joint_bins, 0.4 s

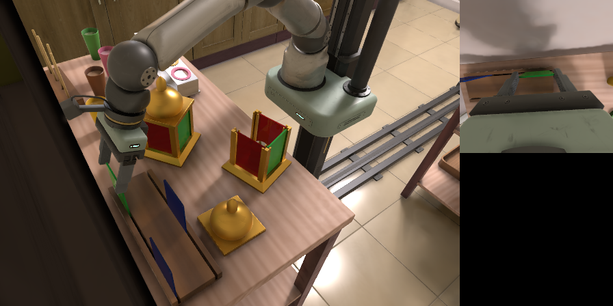R joints -19 47 -3 54 -4 59 18, 753 196 119, 36 0 -93, 0 -100 0, 75. Torso joints 515. Camera 824 664 632, -41 -55 -73, -82 57 3

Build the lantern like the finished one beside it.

121 107 123 133 126 145 142 157 128
